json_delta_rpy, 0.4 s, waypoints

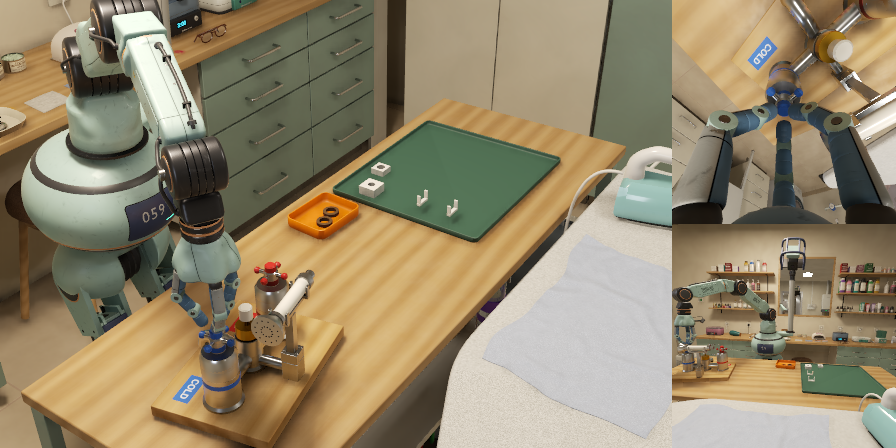R 575 -326 184, 0 0 -100, 88 48 0, 13, tips 0 -17 147, 12 7 147, -11 6 147. Base. Camera 1333 -1034 996, -50 67 -54, 81 59 -2

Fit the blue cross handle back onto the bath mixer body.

{"arm": {"position": {"x": 0.3, "y": 0.0, "z": 1.1}, "grip": 0.00, "thumb": {"thumb_x": 0.0, "thumb_y": 8.1, "thumb_z": 0.2}, "index": {"index_x": -7.5, "index_y": -4.4, "index_z": 0.1}, "middle": {"middle_x": 7.4, "middle_y": -4.4, "middle_z": 0.2}}, "base": {"forward": 0.0, "left": -0.1, "turn_left": 0.0}}
